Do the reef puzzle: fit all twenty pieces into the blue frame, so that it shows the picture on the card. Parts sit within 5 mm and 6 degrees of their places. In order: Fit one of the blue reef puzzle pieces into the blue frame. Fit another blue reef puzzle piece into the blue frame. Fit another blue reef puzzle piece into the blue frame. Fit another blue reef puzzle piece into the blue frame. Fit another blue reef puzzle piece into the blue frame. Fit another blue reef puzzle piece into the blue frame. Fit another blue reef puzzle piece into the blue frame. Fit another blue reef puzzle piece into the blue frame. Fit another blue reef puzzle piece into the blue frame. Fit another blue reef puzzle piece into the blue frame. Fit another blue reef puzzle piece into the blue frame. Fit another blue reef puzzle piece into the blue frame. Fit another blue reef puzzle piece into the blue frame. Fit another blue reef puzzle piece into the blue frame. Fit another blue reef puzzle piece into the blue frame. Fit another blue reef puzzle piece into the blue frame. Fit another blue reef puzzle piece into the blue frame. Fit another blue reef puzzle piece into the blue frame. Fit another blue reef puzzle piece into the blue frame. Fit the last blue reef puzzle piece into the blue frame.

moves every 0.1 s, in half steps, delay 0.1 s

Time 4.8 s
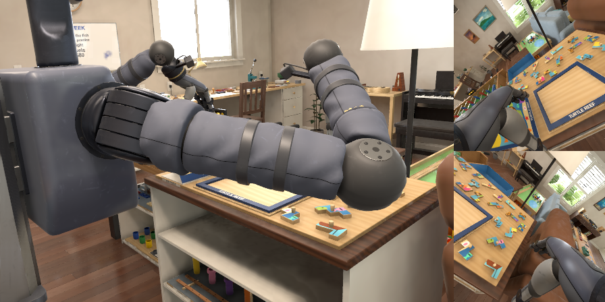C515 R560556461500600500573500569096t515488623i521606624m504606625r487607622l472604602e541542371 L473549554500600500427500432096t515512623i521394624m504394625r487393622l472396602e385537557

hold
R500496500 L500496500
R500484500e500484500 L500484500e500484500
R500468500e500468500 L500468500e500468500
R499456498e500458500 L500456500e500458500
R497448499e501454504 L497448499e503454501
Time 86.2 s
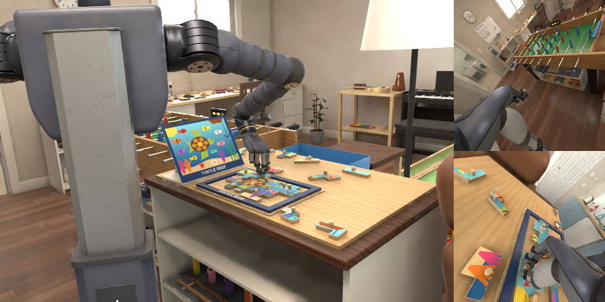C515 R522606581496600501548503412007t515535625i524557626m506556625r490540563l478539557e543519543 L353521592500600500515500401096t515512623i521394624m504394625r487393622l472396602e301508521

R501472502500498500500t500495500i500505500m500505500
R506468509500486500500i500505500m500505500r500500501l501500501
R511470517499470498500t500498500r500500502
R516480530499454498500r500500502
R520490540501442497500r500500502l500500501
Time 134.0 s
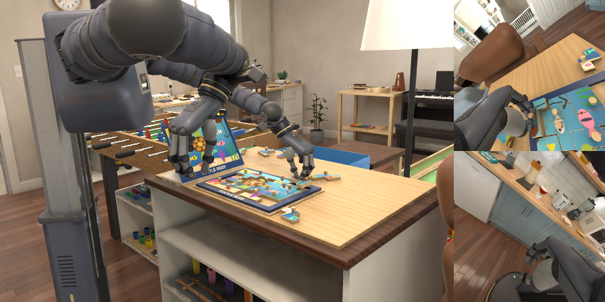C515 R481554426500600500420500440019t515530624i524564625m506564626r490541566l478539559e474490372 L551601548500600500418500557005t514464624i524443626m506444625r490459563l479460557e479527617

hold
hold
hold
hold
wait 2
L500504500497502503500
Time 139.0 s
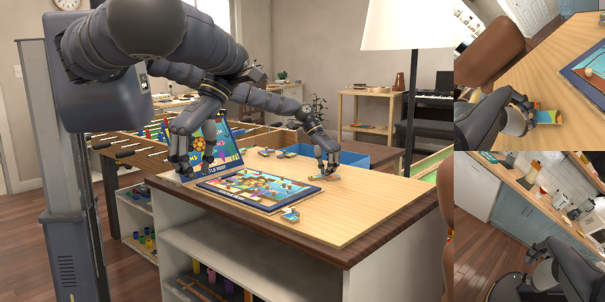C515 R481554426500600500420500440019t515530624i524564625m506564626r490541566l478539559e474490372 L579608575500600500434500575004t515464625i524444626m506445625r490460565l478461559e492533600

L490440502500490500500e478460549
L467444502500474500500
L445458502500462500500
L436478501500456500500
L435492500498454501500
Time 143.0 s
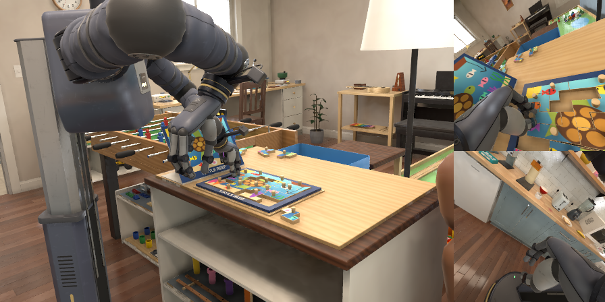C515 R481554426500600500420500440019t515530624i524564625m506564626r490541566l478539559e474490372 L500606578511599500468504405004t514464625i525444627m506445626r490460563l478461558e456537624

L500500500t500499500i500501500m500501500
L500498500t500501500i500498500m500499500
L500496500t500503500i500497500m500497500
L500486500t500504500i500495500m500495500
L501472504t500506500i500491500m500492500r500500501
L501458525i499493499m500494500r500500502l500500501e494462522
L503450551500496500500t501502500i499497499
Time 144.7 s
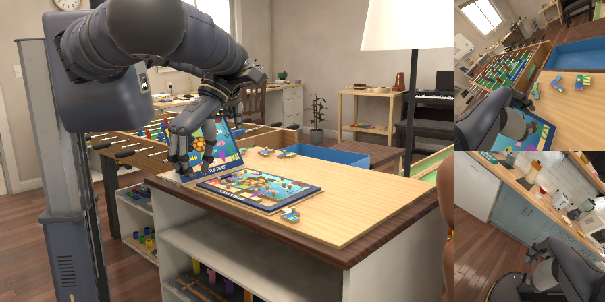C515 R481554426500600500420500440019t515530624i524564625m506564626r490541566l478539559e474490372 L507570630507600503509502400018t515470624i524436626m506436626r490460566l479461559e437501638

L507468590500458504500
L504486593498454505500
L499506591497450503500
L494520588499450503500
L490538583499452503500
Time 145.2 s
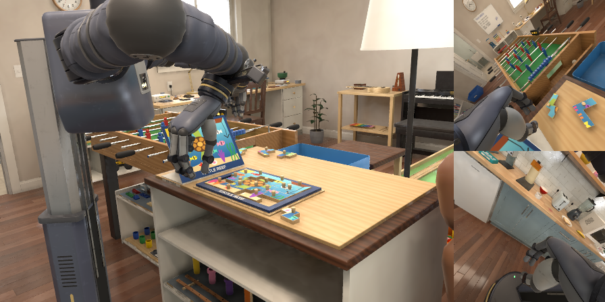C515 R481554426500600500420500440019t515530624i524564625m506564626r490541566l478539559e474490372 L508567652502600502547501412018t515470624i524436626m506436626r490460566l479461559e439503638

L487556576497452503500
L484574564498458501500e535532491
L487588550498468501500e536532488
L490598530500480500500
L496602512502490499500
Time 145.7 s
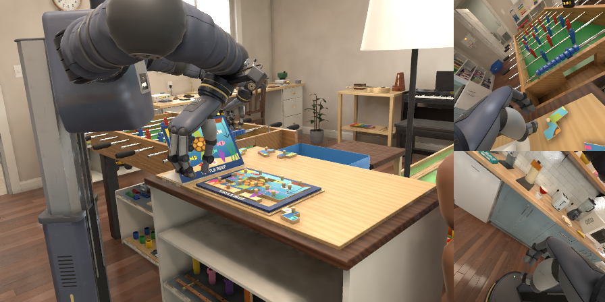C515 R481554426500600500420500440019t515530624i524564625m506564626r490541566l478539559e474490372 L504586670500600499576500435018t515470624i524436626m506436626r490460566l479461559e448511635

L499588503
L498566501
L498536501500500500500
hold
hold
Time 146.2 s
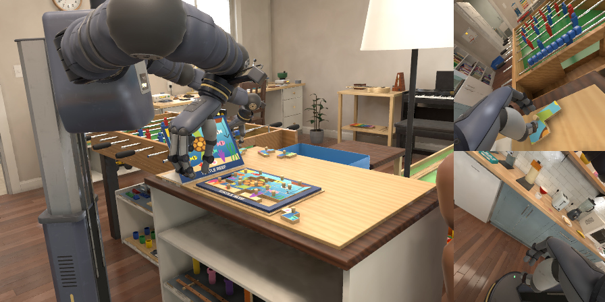C515 R481554426500600500420500440019t515530624i524564625m506564626r490541566l478539559e474490372 L504604670500600500578500437018t515470624i524436626m506436626r490460566l479461559e455521631

hold
hold
hold
L501500502
hold
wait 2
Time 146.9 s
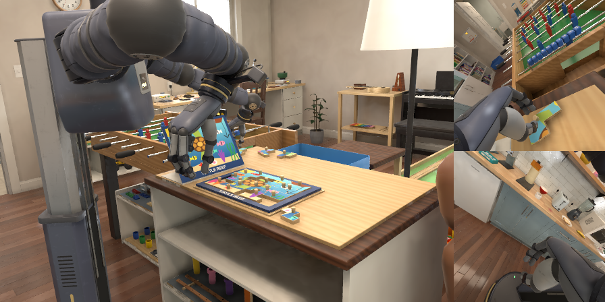C515 R481554426500600500420500440019t515530624i524564625m506564626r490541566l478539559e474490372 L504604671500600500578500437018t515470624i524436626m506436626r490460566l479461559e455521631

L499510498
L499522498t500497500i500506499m500505499
L499524498t500496500
L499516498i500506500m500505500
L500508500t500496500i500504500m500504500
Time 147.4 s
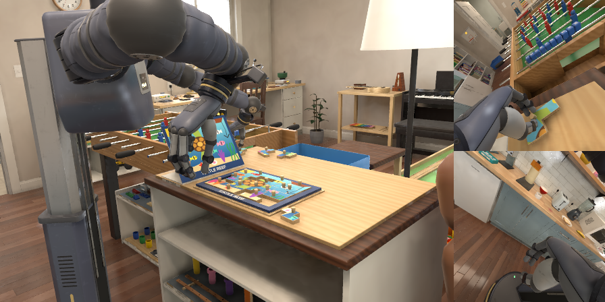C515 R481554426500600500420500440019t515530624i524564625m506564626r490541566l478539559e474490372 L504607670500600500578500437011t515467624i524442625m506440625r490460566l479461559e456523630

L500502500t500496500i500505500m500504500
Lt500496500i500506500m500505500
Lt500501500i500501500m500505500
L500494500t500497499i499502499m500500499
L500470500i499501499r500500499l500500499
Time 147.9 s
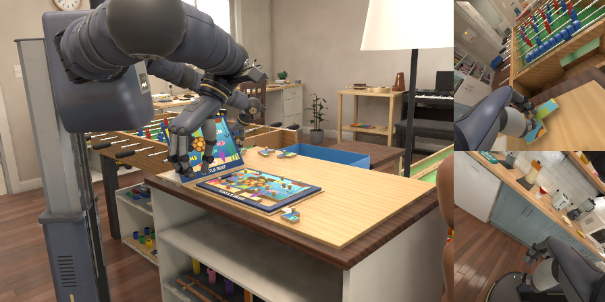C515 R481554426500600500420500440019t515530624i524564625m506564626r490541566l478539559e474490372 L504608670500600500578500437005t515466625i524446626m506446626r490460566l479461559e456524630

L505444496500502500500r500500498l500500498
L525438475500514500500
L548448451500528500500
L558472430500540500500
L559490421500546500500
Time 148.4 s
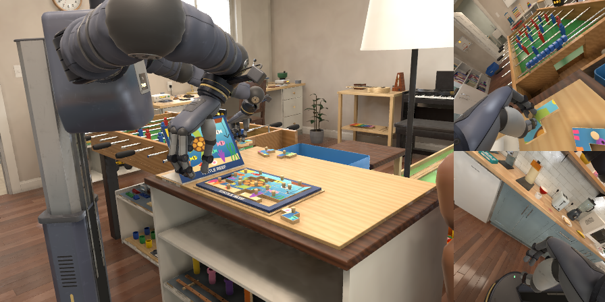C515 R481554426500600500420500440019t515530624i524564625m506564626r490541566l478539559e474490372 L513595661500600500564500423005t514465624i524445626m506444625r491460564l479461557e454518632

L548500415500548500500
L539502412500548500500e504498499
L528502407500548500500t501497499r499500499e506494500
L520500404498550501500
L511500403498550501500
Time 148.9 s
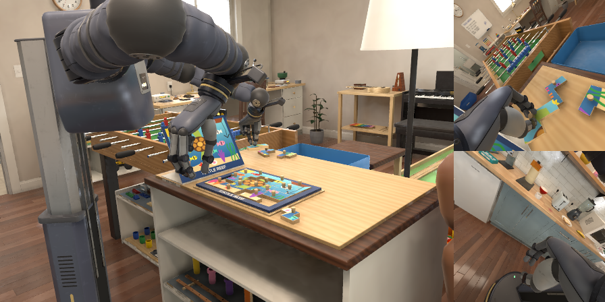C515 R481554426500600500420500440019t515530624i524564625m506564626r490541566l478539559e474490372 L522595639500600501528501404005t515464624i524445626m506443625r490460563l479461557e456519632

L505500403500550500500
L501500403500550500500
L496500403498548501500
L494500402498548501500
L494500402499548498500
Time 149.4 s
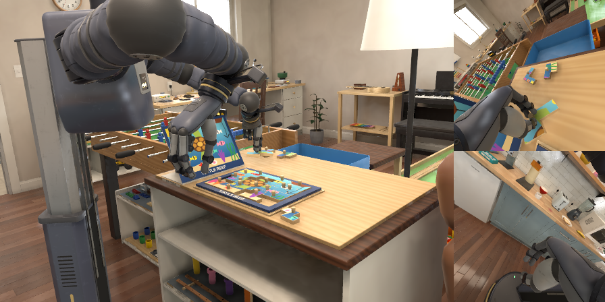C515 R481554426500600500420500440019t515530624i524564625m506564626r490541566l478539559e474490372 L522595610499600500477500403005t515464624i524445626m506443625r490460563l479461557e456521631

L494500402499548498500
L494500403498548501500
L496500403498550501500e521514488
L499502404500550500500e526516483
L504506412500544500500e527520481
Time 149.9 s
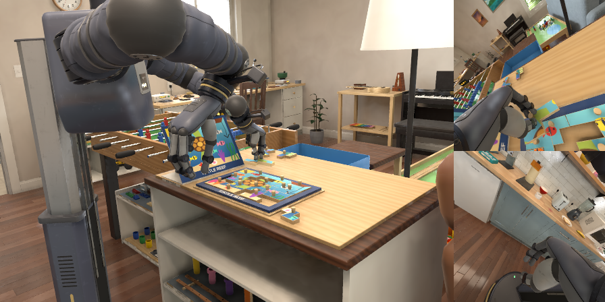C515 R481554426500600500420500440019t515530624i524564625m506564626r490541566l478539559e474490372 L521595583500600500436500423005t515464624i524445626m506443625r490460563l479461557e461525628

L507514424500538500500
L505526453500524500500
L501536480498510501500
L500524496498504501500
L500508500
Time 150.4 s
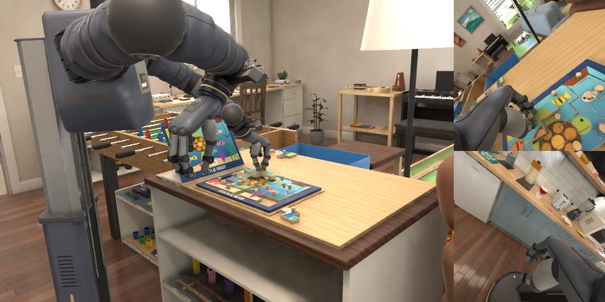C515 R481554426500600500420500440019t515530624i524564625m506564626r490541566l478539559e474490372 L522601572499600500422500438005t515464624i524445626m506443625r490460563l479461557e464530624

hold
hold
L500500500499498498500
L499504503495494493500
L498506505491490488500
L496508506494492491500
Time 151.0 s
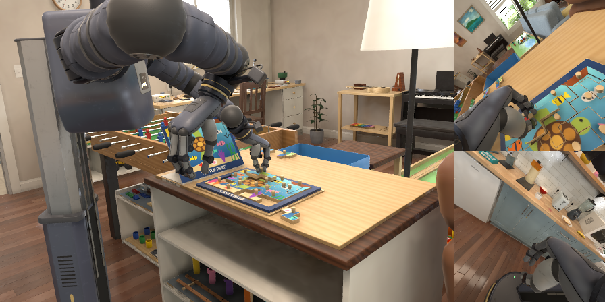C515 R481554426500600500420500440019t515530624i524564625m506564626r490541566l478539559e474490372 L522602572502600498423500436005t515464624i524445626m506443625r490460563l479461557e463531624

L496510501499496496500
L500512500
L502512499
L500510500
L498510501
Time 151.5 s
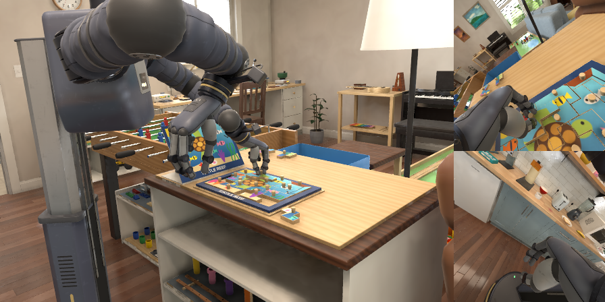C515 R481554426500600500420500440019t515530624i524564625m506564626r490541566l478539559e474490372 L522605572506600496425502433005t515464624i524445626m506444625r490460563l479461557e462532624

L498510501
L500510500500502500500
hold
hold
hold
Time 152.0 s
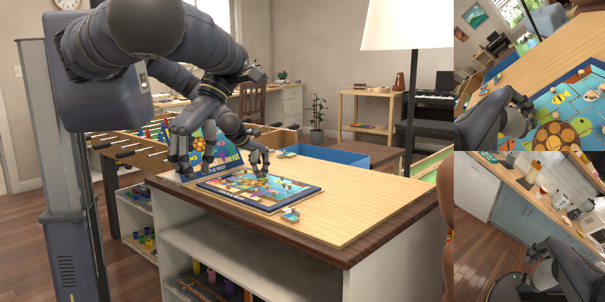C515 R481554426500600500420500440019t515530624i524564625m506564626r490541566l478539559e474490372 L522607572506600496425502434005t515464624i524445626m506443625r490460563l479461557e462533624

hold
hold
L499502498
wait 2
L499500498t501499500
Li500501500
L500498500t500501500i500499500m500499500
L500494500t500502500i500498500m500498500
L500484500t500504500i500496500m500496500
L501474504t500505500i500495500m500495500
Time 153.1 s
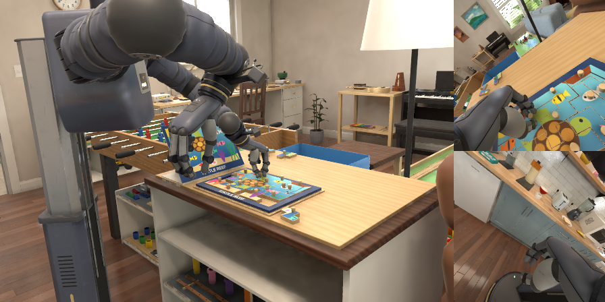C515 R481554426500600500420500440019t515530624i524564625m506564626r490541566l478539559e474490372 L522605572506600496425502434009t515466624i524442626m506441625r490460563l479461557e462532624

L504468526t500503500i500493500r500500501l500500501
L506466554i500495499r500500502l500500502
L511478584501500502500
L515492604i500499500m500499501r500500502e459442533
L517498614501500502500t500501500i500500501
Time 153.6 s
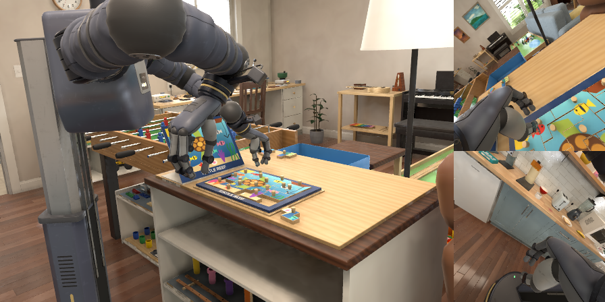C515 R481554426500600500420500440019t515530624i524564625m506564626r490541566l478539559e474490372 L524599586505600497425501434018t515469624i524436625m506437625r490460565l478461559e456525630

L518498613501500502500i500501500
L518500613503500501500
L516500612503500501500
L514500613501500502500
L517498614501500502500
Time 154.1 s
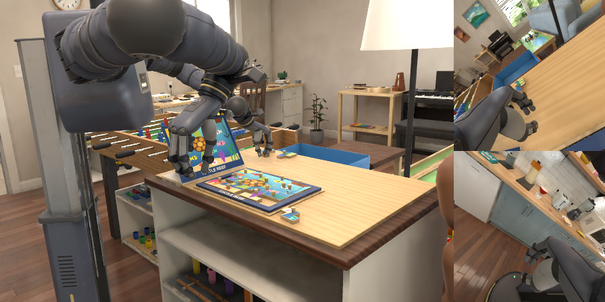C515 R481554426500600500420500440019t515530624i524564625m506564626r490541566l478539559e474490372 L529599616503600497425501434018t515470624i524437625m506437626r490460566l478461559e446513635

L518498613503500501500
L518498611503500501500
L516500612503500501500
L516500612503500501500
L516502606
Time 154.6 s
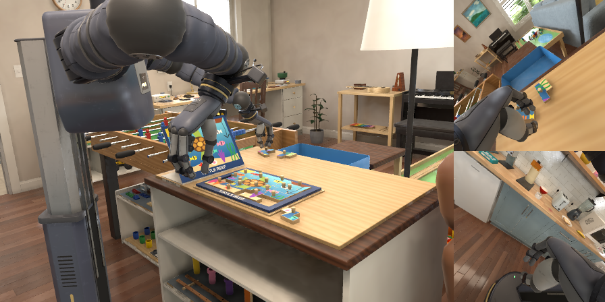C515 R481554426500600500420500440019t515530624i524564625m506564626r490541566l478539559e474490372 L533599648501600499425500434018t515470624i524437625m506437626r490460566l478461559e444510636

L516506595503500501500
L511518573e527514492
L507528546
L504520522
hold
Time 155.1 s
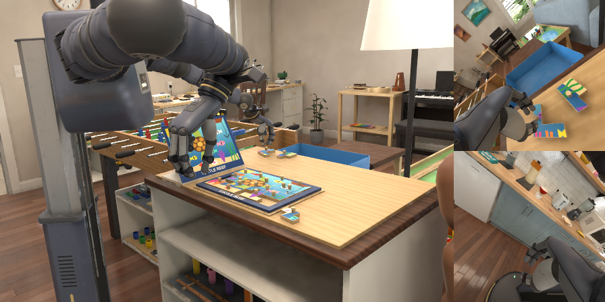C515 R481554426500600500420500440019t515530624i524564625m506564626r490541566l478539559e474490372 L536603667500600500425500434018t515470624i524437625m506437626r490460566l478461559e450514634

hold
L498500501
L498500501
L500502500
L500512500
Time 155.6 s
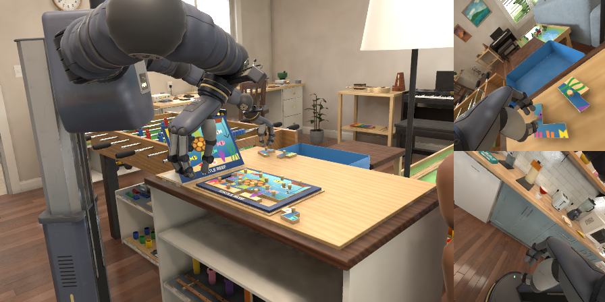C515 R481554426500600500420500440019t515530624i524564625m506564626r490541566l478539559e474490372 L536604668500600500425500434018t515470624i524437625m506437626r490460566l478461559e450514634

L497524499t500497500i500504500m500505499
L497524499t500496500m500506499
L498516501t500496500i500505500m500505500
Lt500496500i500505500m500504500
L500502500t500496500i500505500m500504500
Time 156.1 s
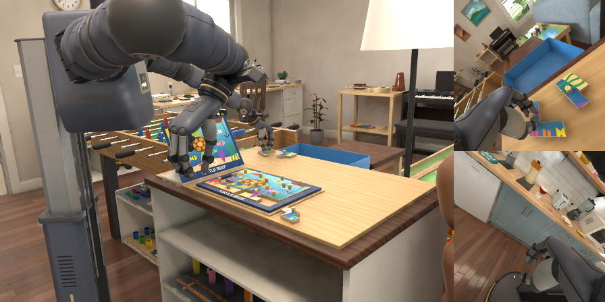C515 R481554426500600500420500440019t515530624i524564625m506564626r490541566l478539559e474490372 L536608668500600500425500434009t515466624i524442625m506443625r490460566l478461559e452517633

Lt500496500i500502500m500505500
Lt500501500i499499500m500505500
L500496500t500498499i499502499m500500499
L500468500t500497499i499504499r500500498l501500499
L498438494
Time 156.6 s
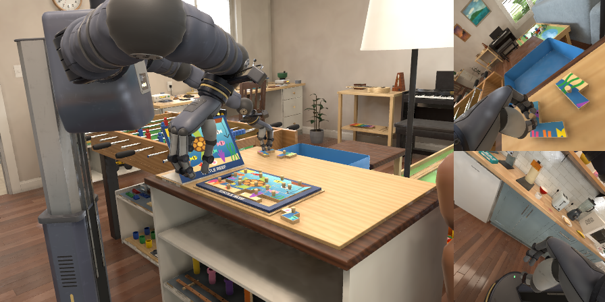C515 R481554426500600500420500440019t515530624i524564625m506564626r490541566l478539559e474490372 L536606668500600500425500434005t515465624i524444625m506446625r490460566l478461559e451515634

L481430462500496500500r500499498l500500498
L463436427500490500500i500502499m500501500r500499498
L453444407500488500500l500500499
L450450399500488500500t501497499
L449454397499488503500
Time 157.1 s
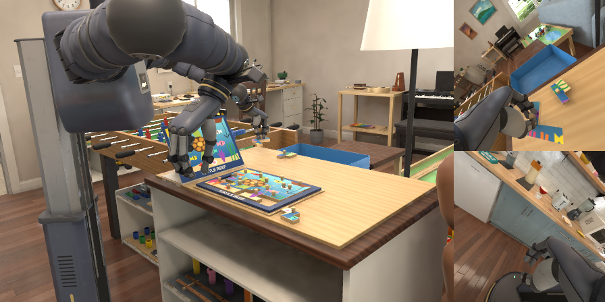C515 R481554426500600500420500440019t515530624i524564625m506564626r490541566l478539559e474490372 L528590652501600501429501429005t514465624i524444625m506445625r490459563l478461557e440505637

L449460397499488503500
L448480396498488501500
L447502392498486501500
L445520393498486501500
L447528392499486503500
